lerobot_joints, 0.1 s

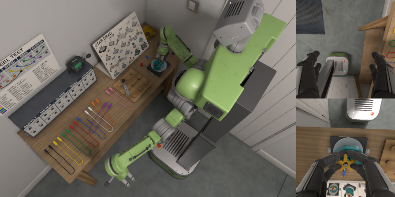R joints 4 -14 44 84 118 150 21, 451 -219 99, 1 0 -100, -6 100 0, 1, tips 18 -9 145, 18 9 145, -18 17 146, -18 -17 146. L joints 80 -21 67 70 112 158 -148, 150 567 152, 1 -1 -100, 100 0 1, 126, tips 18 74 147, 18 -74 147, -18 -74 147, -18 74 147. Torso joints 783. Base. Camera -26 639 1309, 26 -39 -88, -79 -62 4
{"right_j1.pos": 3.5, "right_j2.pos": -14.0, "right_j3.pos": 44.4, "right_j4.pos": 83.6, "right_j5.pos": 118.5, "right_j6.pos": 149.8, "right_j7.pos": 21.4, "right_grip.pos": 1, "right_thumb_x.pos": 18.4, "right_thumb_y.pos": -8.9, "right_thumb_z.pos": 145.4, "right_index_x.pos": 18.4, "right_index_y.pos": 8.6, "right_index_z.pos": 145.3, "right_middle_x.pos": -18.4, "right_middle_y.pos": 17.3, "right_middle_z.pos": 145.7, "right_ring_x.pos": -18.4, "right_ring_y.pos": -16.7, "right_ring_z.pos": 145.9, "left_j1.pos": 79.7, "left_j2.pos": -21.0, "left_j3.pos": 67.2, "left_j4.pos": 69.9, "left_j5.pos": 112.2, "left_j6.pos": 157.6, "left_j7.pos": -147.7, "left_grip.pos": 100, "left_thumb_x.pos": 18.4, "left_thumb_y.pos": 74.0, "left_thumb_z.pos": 146.6, "left_index_x.pos": 18.4, "left_index_y.pos": -74.1, "left_index_z.pos": 146.5, "left_middle_x.pos": -18.4, "left_middle_y.pos": -74.1, "left_middle_z.pos": 146.5, "left_ring_x.pos": -18.4, "left_ring_y.pos": 74.1, "left_ring_z.pos": 146.5, "t1.pos": 783.0, "forward.pos": 0.0, "left.pos": 0.0, "turn_left.pos": 0.0}

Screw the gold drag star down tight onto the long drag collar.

{"right_j1.pos": 2.7, "right_j2.pos": -10.6, "right_j3.pos": 38.5, "right_j4.pos": 87.4, "right_j5.pos": 115.2, "right_j6.pos": 153.9, "right_j7.pos": 47.3, "right_grip.pos": 0, "right_thumb_x.pos": 18.3, "right_thumb_y.pos": -1.8, "right_thumb_z.pos": 142.3, "right_index_x.pos": 18.4, "right_index_y.pos": -2.2, "right_index_z.pos": 140.8, "right_middle_x.pos": -18.4, "right_middle_y.pos": -2.8, "right_middle_z.pos": 137.7, "right_ring_x.pos": -18.4, "right_ring_y.pos": 5.1, "right_ring_z.pos": 136.4, "left_j1.pos": 79.7, "left_j2.pos": -21.0, "left_j3.pos": 67.2, "left_j4.pos": 69.9, "left_j5.pos": 112.2, "left_j6.pos": 157.6, "left_j7.pos": -147.7, "left_grip.pos": 100, "left_thumb_x.pos": 18.4, "left_thumb_y.pos": 74.0, "left_thumb_z.pos": 146.6, "left_index_x.pos": 18.4, "left_index_y.pos": -74.1, "left_index_z.pos": 146.5, "left_middle_x.pos": -18.4, "left_middle_y.pos": -74.1, "left_middle_z.pos": 146.5, "left_ring_x.pos": -18.4, "left_ring_y.pos": 74.1, "left_ring_z.pos": 146.5, "t1.pos": 782.9, "forward.pos": 0.0, "left.pos": 0.0, "turn_left.pos": 0.0}
